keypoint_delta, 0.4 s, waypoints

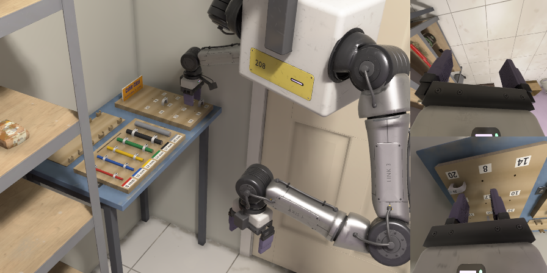R -32 1038 1758, 0 100 0, -47 0 -88, 44. L 132 971 960, 0 100 0, 66 0 -75, 94. Base. Camera 1903, 1 57 82, 100 -2 0

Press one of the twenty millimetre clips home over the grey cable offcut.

R530518528500500500500500500 L499500501 B500500500
